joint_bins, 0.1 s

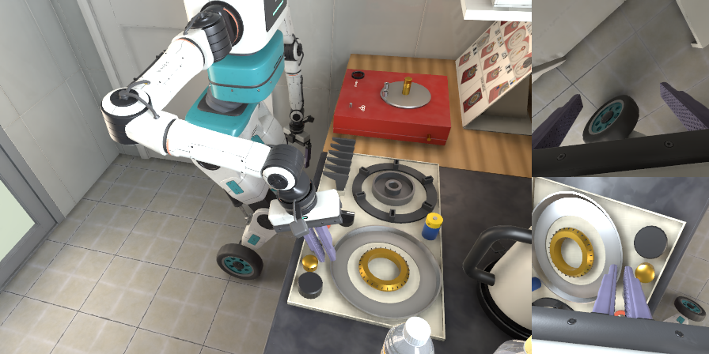R joints 99 99 -109 98 -89 63 -101, 397 -557 837, 30 6 -95, -94 -17 -31, 12. L joints 7 20 -98 23 107 -5 52, 100 319 288, -2 -6 -100, 88 -48 1, 128. Torso joints 318. Base. Camera 463 -1016 1512, -27 67 -69, 95 30 -8

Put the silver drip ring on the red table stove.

127 128 127 128 128 127 128 23 128 128 128 128 128 128 128 255 128 128 128 128
